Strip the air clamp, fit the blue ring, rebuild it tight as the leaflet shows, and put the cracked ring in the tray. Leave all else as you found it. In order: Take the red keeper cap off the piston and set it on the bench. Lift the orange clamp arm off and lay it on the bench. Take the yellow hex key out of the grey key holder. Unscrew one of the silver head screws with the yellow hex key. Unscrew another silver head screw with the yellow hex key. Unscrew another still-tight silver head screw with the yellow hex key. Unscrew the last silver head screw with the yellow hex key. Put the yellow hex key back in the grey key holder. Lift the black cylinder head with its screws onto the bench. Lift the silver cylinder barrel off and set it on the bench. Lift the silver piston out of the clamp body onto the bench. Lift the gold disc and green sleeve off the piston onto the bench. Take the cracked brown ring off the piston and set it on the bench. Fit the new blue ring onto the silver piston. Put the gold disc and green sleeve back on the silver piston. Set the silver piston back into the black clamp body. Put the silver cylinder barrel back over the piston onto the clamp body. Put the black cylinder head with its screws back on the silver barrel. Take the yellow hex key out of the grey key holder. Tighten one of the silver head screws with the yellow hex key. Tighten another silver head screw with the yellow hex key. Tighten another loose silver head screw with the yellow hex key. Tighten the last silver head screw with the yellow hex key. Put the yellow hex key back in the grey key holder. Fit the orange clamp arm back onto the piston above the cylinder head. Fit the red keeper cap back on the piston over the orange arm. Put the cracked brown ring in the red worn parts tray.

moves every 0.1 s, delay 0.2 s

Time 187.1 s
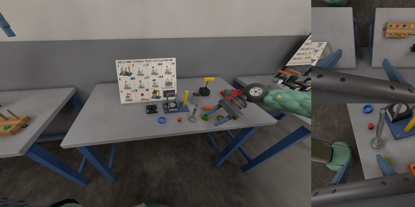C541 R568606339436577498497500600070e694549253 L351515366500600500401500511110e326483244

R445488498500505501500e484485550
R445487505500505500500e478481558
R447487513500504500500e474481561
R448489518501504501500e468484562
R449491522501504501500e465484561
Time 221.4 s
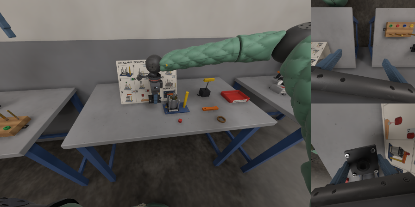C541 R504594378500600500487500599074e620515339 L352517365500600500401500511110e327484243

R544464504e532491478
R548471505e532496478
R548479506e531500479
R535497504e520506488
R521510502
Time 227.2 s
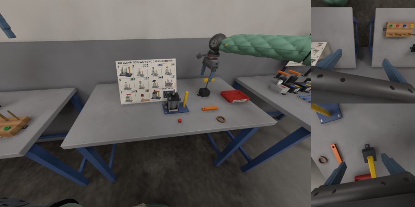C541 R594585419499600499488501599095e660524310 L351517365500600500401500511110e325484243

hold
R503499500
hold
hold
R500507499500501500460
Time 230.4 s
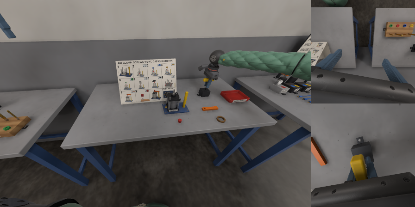C541 R601606423501600500490500599017e661533312 L351517365500600500401500511110e325484243

R501481498
R500473498
R500467499e494488503
R500467499e493487504
R500472498
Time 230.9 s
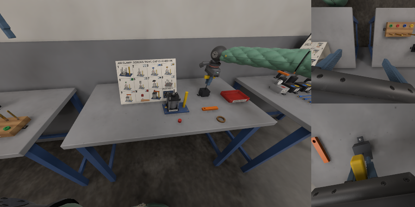C541 R600598423500600500490500599017e661528311 L351517365500600500401500511110e325484242

R501481498
R502492499
hold
hold
hold
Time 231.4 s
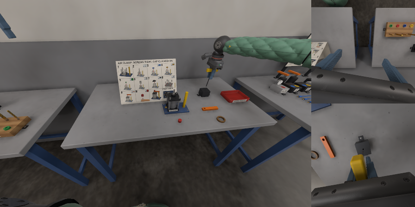C541 R601588423500600500490500599017e661525311 L351517365500600500401500511110e325484243

R488496492500489500500
R475493485500476500500
R462491479500465500500
R456491476500459500500e491498509
R451491473500455500500e489496510
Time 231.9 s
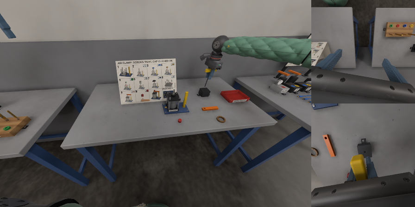C541 R593587419500600500467500594017e660525311 L351517365500600500401500511110e325484242

R451490473500455500500e488496511
R451490473500455501500e486499514
R451490473499455501500e484499516
R452490473499455500500
R451490473500455500500
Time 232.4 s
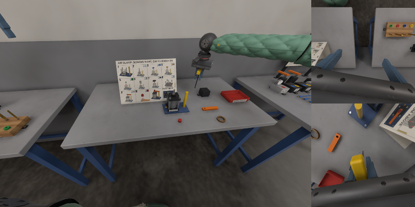C541 R567582406500600501408500540017e655522316 L351517365500600500401500511110e326484243

R452490474500456500500e479500519
R453491474500456500500e478499519
R462492478500464500500e480499517
R473494484499474500500
R488496491499487501500
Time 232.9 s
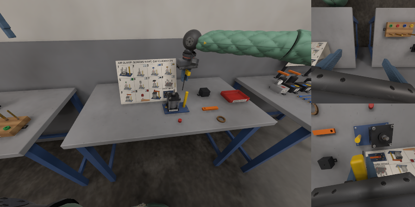C541 R542578393501600501408501461017e647521323 L351517365500600500401500511110e326484243

R497498496
R501498499
hold
hold
hold
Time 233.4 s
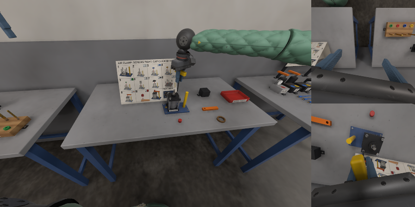C541 R536577390500600500416500446017e645521325 L352517365500600500401500511110e326484243

R501500499
R501502499
R501504499
R500505499
hold
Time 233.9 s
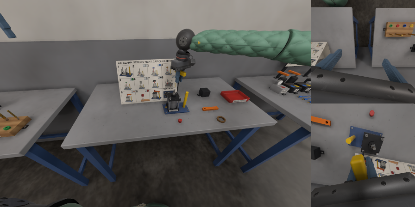C541 R536578390500600500416500446017e645522325 L352517365500600500401500511110e326484243

hold
R501500498500500500500
hold
R501500499500503500500
R501500499500523500500e495497503
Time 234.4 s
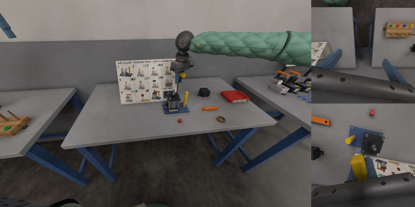C541 R536579390500600501416501446017e645522325 L352517365500600500401500511110e326484243

R502500499500545501500
R502500499500556501500e496491500
R502500499500557500500
R501500499500558500500e494489501
R501500498500558500500
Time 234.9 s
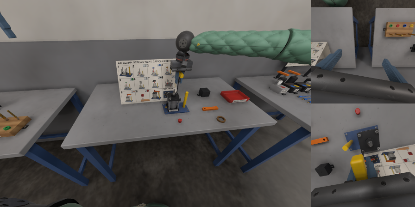C541 R536579390500600500400500507017e644517324 L352517366500600500401500511110e326484243

R501500498500558501500e495489500
R501500498500558501500
R501500498500557501500e494489500
R501500498500558501500
R500500498500557501500e493488500
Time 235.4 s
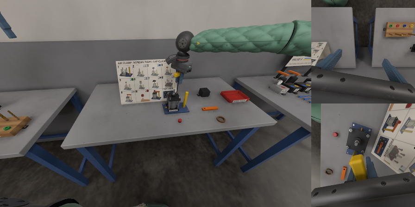C541 R537579390501600500458500591017e643510322 L352517366500600500401500511110e326484243

R500500498500557500500
R500500498501557500500
R500500498501558501500e491485499
R500500498501558501500
R500500499500557501500
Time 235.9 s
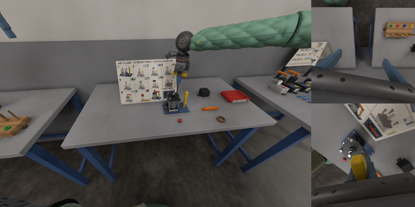C541 R537579390501600500558499582017e640502320 L352517366500600500401500511110e326484243

R500500499500558501500e488485500
R500500499500557500500
R500500499501557500500
R500500499501557500500e485481500
R500500499500558500500
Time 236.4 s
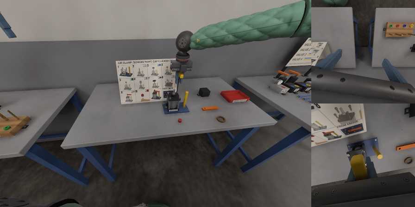C541 R536579390500600500598500480017e636492318 L352516366500600500401500511110e326484243

R500500499500557500500
R500500499500558500500e480479498
R501500499500557500500
R501500499500558500500
R501499499500552500500
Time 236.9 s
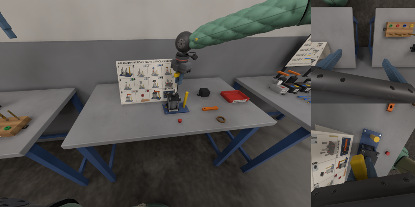C541 R536579390500600500541500409017e628480315 L352517366500600500401500511110e326484243

R501496499500518500500
R501492499500482500500e502507505
R501492498500456501500e511519509
R501496498500444501500e514526512
R502499498500440500500
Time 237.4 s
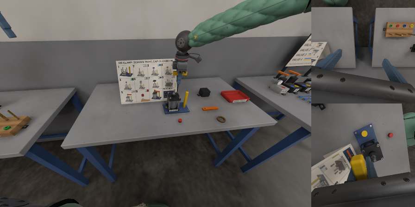C541 R536578390501600500509500400017e628478313 L352517366500600500401500511110e326484243

R502499498500440500500
R501499498500442500500e509525511
R501499499500441500500
R500498499501442500500
R502498499500442500500e507523510
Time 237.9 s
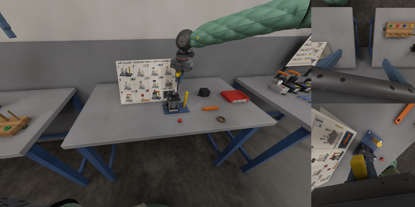C541 R536578389500600500592500461017e636491317 L352517365500600500401500511110e326484243

R502499499500442500500
R502499499500442500500e504521509
R501499499500441500500
R501498499500441500500e502520509
R501499499500441500500
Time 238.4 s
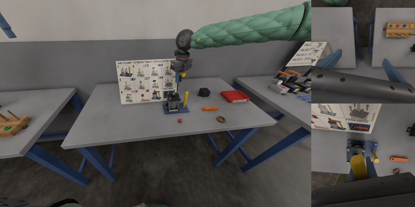C541 R537578390500600500579500562017e640501320 L352517365500600500401500511110e326484243

R501499499500443500500e501518508
R501499499500444500500
R501498500500443500500e500516508
R501499499500444500500
R501499499500445500500e498515508
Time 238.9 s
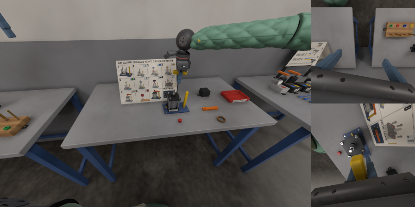C541 R537577390500600500485500599017e643510322 L352516365500600500401500511110e326484243

R501500499500444500500
R501498500500445500500e498515507
R500499499500444500500
R500498499500443499500e496513508
R500499499500445499500
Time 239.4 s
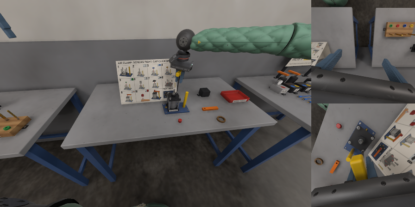C541 R537577390500600500408500539017e645517324 L352516365500600500401500511110e326484243

R500498499500452500500e497511506
R501499498500463500500
R501501498500479500500
R500505498500491500500
R500505499
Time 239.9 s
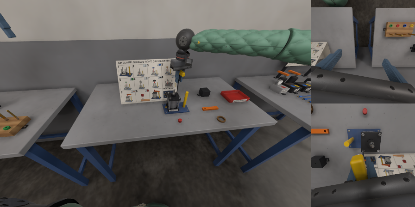C541 R536578390500600500410500456017e645522325 L352516365500600500401500511110e326484243

hold
hold
R501499499500523501500e495497503
R502499499500546501500
R502499499500556500500e497491500
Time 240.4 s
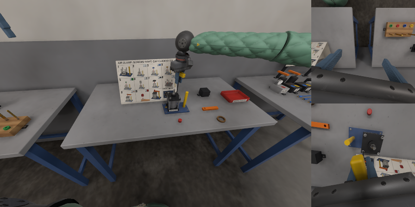C541 R536579390500600500407500465017e645522325 L352516365500600500401500511110e326484243

R502499499500555500500
R501500499500555500500e494490501
R501499498501557500500
R501499498501556500500e495489500
R501499498500555501500
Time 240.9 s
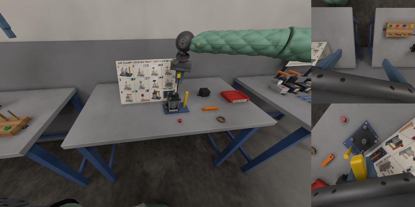C541 R537579390501600500415501553017e644515324 L352516365500600500401500511110e326484243

R501499498500556501500e494488500
R501499498500556501500
R501500498500556500500
R500499498500556500500e492488501
R500499498501556500500
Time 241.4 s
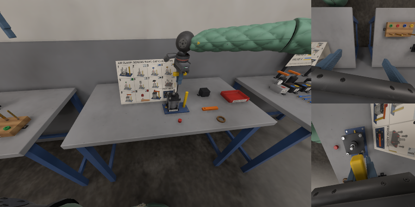C541 R537579390500600500511500599017e643509322 L352517366500600500401500511110e326484243

R500500498501556500500e491485500
R500500499500558501500
R500500499500559501500e489484500
R500500499500558500500
R500500499501559500500
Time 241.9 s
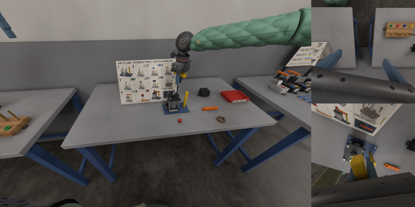C541 R537580390500600500587500550017e640500320 L352517366500600500401500511110e326484243

R500500499501558500500e487483499
R501500499501558500500
R501500499500558500500e485481499
R501500500500558500500
R500500499500558500500e481479499
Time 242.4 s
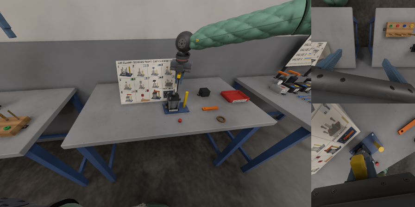C541 R536579390500600500579500439017e635489317 L352517366500600500401500511110e326484243

R500500499500558500500
R501500499500560500500
R501498499500546500500
R501494499500510500500
R501492498500474500500e503510507
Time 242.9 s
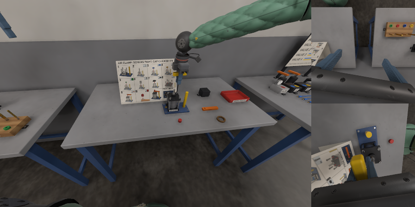C541 R536579390500600500495500400017e627478314 L352517366500600500401500511110e326484243

R501494498500453500500e509519510
R502497498500444500500e511525512
R502499498500443500500
R501498499500442500500
R501498499500441500500e508525511
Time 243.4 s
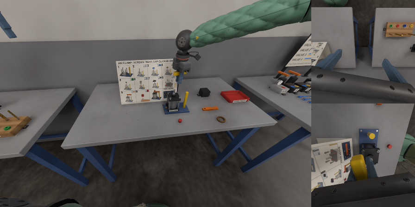C541 R536578389500600500562500422017e633486316 L352517366500600500401500511110e326484243

R501499498500442500500
R501499498500442500500e506522509
R502499499500442500500
R501498499500443500500e504521509
R502499499500442500500
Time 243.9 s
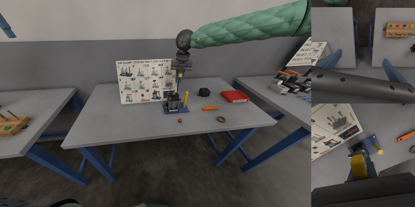C541 R536578389501600500600499508017e639497319 L352516365500600500401500511110e326484243

R501499499500441501500e503520509
R502499499500441500500
R501498500500443500500
R501499499500445500500e500518508
R501499500500444500500
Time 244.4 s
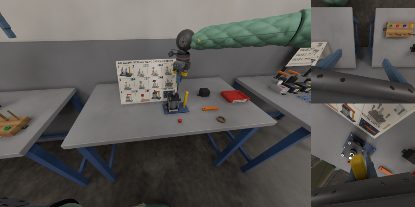C541 R537578389500600500541500591017e643507321 L352517365500600500401500511110e326484243

R501498499500443500500e499515507
R501499499500445500500
R501499499500445500500e499515507
R500499499500445500500
R500498499500444500500e497514508
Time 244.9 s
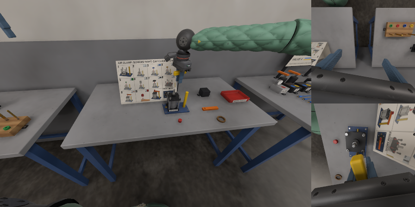C541 R537578390500600500436500577017e644514323 L352516365500600500401500511110e326484243

R500499499500445500500
R500499499500444500500e497513507
R500499499500444500500
R501498499500453500500
R501499499500466499500e496509506
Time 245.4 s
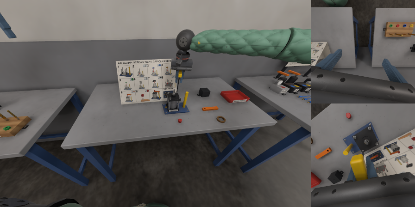C541 R536578390500600500400500496017e645521325 L352517365500600500401500511110e326484243

R501501499500482500500
R500505498500493500500
R501505498
R501502499
hold
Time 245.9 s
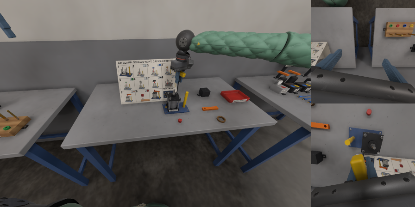C541 R536579390500600500411500454017e645524325 L352517365500600500401500511110e326484243

hold
R501500499501522500500e496496502
R501499499501545500500
R502499499500556500500e495490501
R502499499500556500500
